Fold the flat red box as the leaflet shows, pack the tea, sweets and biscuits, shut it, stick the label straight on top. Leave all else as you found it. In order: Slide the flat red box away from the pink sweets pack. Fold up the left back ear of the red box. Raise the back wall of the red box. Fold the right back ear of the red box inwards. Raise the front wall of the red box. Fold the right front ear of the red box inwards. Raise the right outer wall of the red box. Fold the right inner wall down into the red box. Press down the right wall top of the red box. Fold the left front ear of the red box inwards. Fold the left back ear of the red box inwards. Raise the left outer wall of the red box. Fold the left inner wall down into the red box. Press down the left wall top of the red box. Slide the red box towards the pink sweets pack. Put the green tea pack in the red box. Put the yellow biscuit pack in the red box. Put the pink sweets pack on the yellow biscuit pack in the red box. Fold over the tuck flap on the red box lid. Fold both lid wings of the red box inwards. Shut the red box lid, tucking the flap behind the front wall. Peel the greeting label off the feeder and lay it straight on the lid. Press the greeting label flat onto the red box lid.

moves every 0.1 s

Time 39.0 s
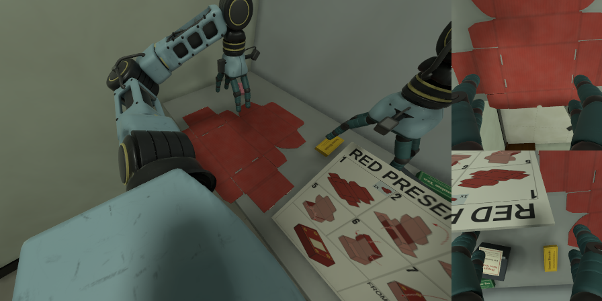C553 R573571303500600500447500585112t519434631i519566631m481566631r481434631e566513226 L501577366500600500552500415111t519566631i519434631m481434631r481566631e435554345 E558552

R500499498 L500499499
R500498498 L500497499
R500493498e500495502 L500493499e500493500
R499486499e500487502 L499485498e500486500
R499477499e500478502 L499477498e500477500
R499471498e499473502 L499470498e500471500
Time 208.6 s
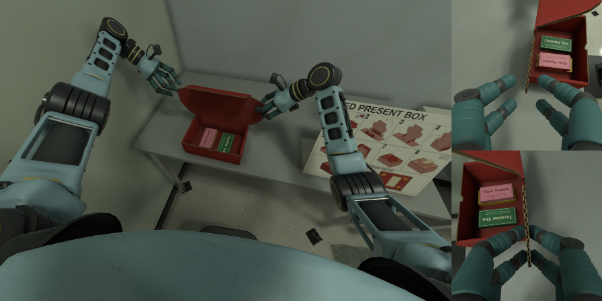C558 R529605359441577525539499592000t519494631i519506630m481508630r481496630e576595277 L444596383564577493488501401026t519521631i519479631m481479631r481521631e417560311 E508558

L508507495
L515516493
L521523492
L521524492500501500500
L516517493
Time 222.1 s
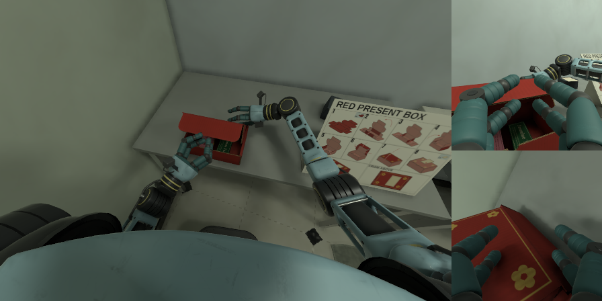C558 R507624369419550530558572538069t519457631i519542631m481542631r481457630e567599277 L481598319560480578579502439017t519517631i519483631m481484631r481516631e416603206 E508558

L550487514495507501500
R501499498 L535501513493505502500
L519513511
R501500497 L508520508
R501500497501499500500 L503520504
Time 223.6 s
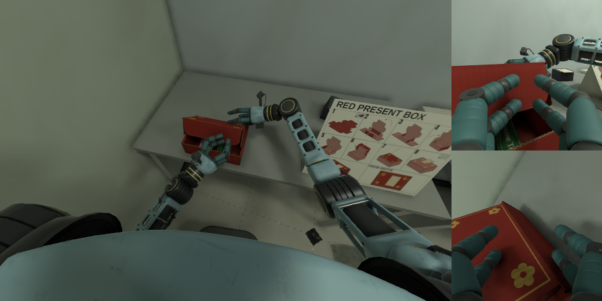C558 R507624367419550530558566547069t519457631i519542631m481542631r481457631e568600276 L494613329564486575576500435017t519517631i519483631m481486631r481516631e421613221 E508558

R499501494508495497500 L501512498
R499502494509494496500 L500512497
R499502494509494497500 L500510496m500496501
R500502494509494497500 L499509496m500495501
R500503494509494497500 L499508496
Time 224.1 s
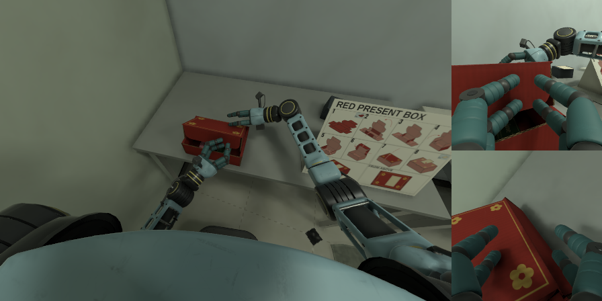C558 R507624366419550530557558558069t519457631i519542631m481542631r481456630e568601275 L494618327564486576576500435017t519517631i519483631m481487630r481516631e424613219 E508558

R500503494509494496500r500501501 L499507496m500494502
Rr500502501 Lm500493502
L500502498m500493502
Lm500492502
R500503497502499499500
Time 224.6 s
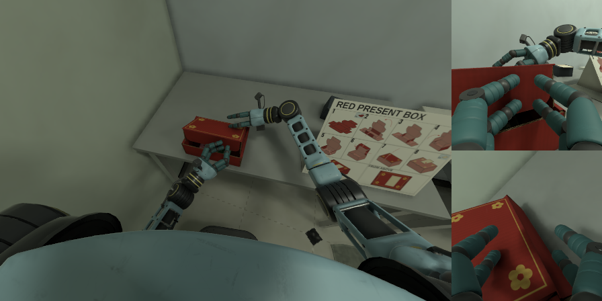C558 R507624365419550530556554563069t519457631i519542631m481542631r481456631e569602274 L493620327564486576576499435017t519517631i519483631m481486630r481516631e426613217 E508558

Rr500503500 Lm500492502
hold
Lm500492502
R501503495502499498500 L500499500
R503503491503499498500r500503500 L500500500
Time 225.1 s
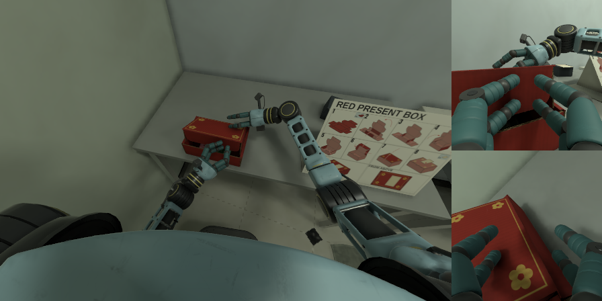C558 R507624365418549530556553564069t519457631i519542631m481542631r481456631e569602274 L493620326564487576576499435017t519517631i519483631m481484631r481516631e426613217 E508558

R503503489505498497500 L500502498m500492503
R503503490506497497500 L500502493501501500500
R501504492507496497500 L500503490
R501505493508494496500r500503501 L500505491m500493502
R500505494509494495500 L500505494
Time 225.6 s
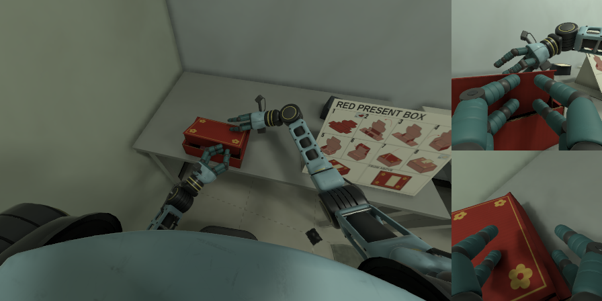C558 R508624362419549531555546569069t519457631i519542631m481542631r481457631e571604271 L493622324565486575576500435016t519517631i519484631m481482632r481516631e427612215 E508558

R500506493510493495500 L500503497m500495501
R501506494510494495500 L499499493m500496501
R501507493509494496500 L497494485
R501507494509494495500r500503500 L495491482500501501500e494489483
R501507494509494495500 L494490484498501502500m500496501e488489486
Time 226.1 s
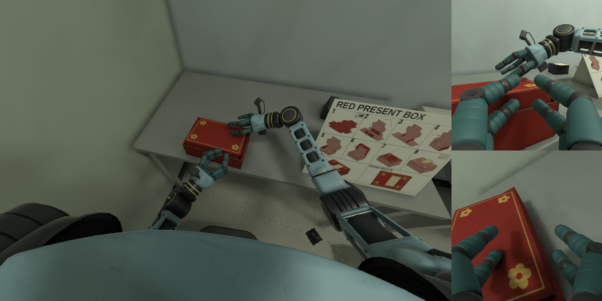C558 R508625361419550531552537577069t519457631i519542631m481542631r481457632e572605270 L492622320565487575576500435016t519517631i519484631m481482632r481516631e426610211 E508558

R501505496508495496500 L492491493494501505500m500497501e470492499
L489489503489500509500m500503499e437492525
R500501498 L486486512486500513500m500504499e405486559
L484484516483500515500e394474587
L482485517481500516500e405461599
